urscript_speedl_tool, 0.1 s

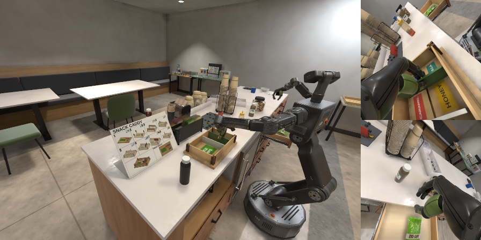R 1033 433 1533, 0 100 1, -53 0 85, 21, tips 15 29 124, 24 65 125, 7 65 125, -10 41 66, -21 40 59. L 346 618 1016, -4 99 12, -62 7 -78, 1, tips 16 -38 124, 25 -53 126, 6 -54 125, -10 -43 56, -22 -42 51. Base. Camera 888, 2 43 90, 100 -4 0

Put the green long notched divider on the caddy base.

speedl(in_tool([0.000, 0.000, 0.000, 0.00, 0.00, 0.00]), a=5) # right
rq_move(199) # right
set_thumb([0.000, 0.000, 0.000]) # right
set_index([0.000, 0.000, 0.000]) # right
set_middle([0.000, 0.000, 0.000]) # right
set_ring([0.000, 0.000, 0.000]) # right
set_little([0.000, 0.000, 0.000]) # right
speedl(in_tool([-0.003, -0.010, 0.017, 0.05, 0.14, -0.02]), a=5) # left
rq_move(255) # left
set_thumb([0.000, 0.000, 0.000]) # left
set_index([-0.004, 0.013, -0.007]) # left
set_middle([0.000, 0.000, 0.000]) # left
set_ring([0.000, 0.000, 0.000]) # left
set_little([0.000, 0.000, 0.000]) # left
set_base([0.000, 0.000, 0.00])
